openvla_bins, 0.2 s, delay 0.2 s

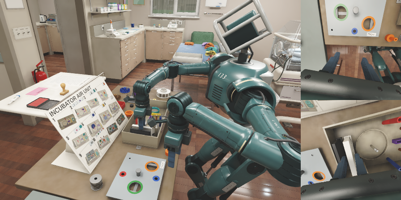R -41 132 944, -2 90 44, 24 -43 87, 23. L 84 198 665, -2 89 45, 42 -40 81, 60. Base. Camera 630, 2 -89 -45

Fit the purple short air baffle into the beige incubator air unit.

128 123 126 128 128 128 49 128 128 128 128 128 128 139 128 128 128
